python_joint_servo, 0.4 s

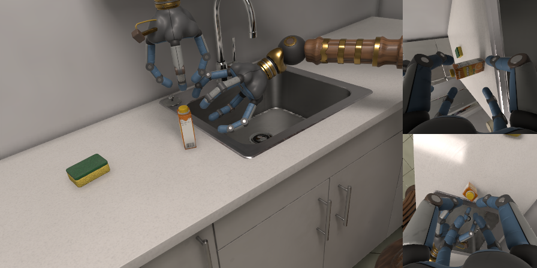R joints 68 81 -82 91 82 -97 133, 682 -524 1108, 0 1 -100, -36 -93 -1, 51, tips 0 -36 178, 34 0 178, 0 34 178, -34 0 178. L joints -86 51 43 48 -90 -50 108, 615 -518 995, 90 -15 -41, -42 -57 -71, 105, tips 0 63 179, 63 0 179, 0 -62 179, -62 0 179. Torso joints 432. Camera 984 261 1435, -34 -79 -51, -88 46 -13
right.servo_j([1.188, 1.416, -1.438, 1.593, 1.425, -1.702, 2.321])
right.gripper.move(0.051)
right.move_thumb(0.000, -0.036, 0.178)
right.move_index(0.034, 0.000, 0.178)
right.move_middle(0.000, 0.034, 0.178)
right.move_ring(-0.034, 0.000, 0.178)
left.servo_j([-1.493, 0.885, 0.758, 0.843, -1.576, -0.866, 1.882])
left.gripper.move(0.105)
left.move_thumb(0.000, 0.063, 0.179)
left.move_index(0.063, 0.000, 0.179)
left.move_middle(0.000, -0.062, 0.179)
left.move_ring(-0.062, 0.000, 0.179)
torso.move(0.432)

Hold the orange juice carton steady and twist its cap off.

right.servo_j([1.169, 1.407, -1.443, 1.578, 1.400, -1.694, 2.655])
right.gripper.move(0.054)
right.move_thumb(0.000, -0.037, 0.179)
right.move_index(0.037, 0.000, 0.179)
right.move_middle(0.000, 0.037, 0.179)
right.move_ring(-0.037, 0.000, 0.179)
left.servo_j([-1.486, 0.760, 0.704, 0.944, -1.609, -0.716, 2.031])
left.move_thumb(0.000, 0.062, 0.179)
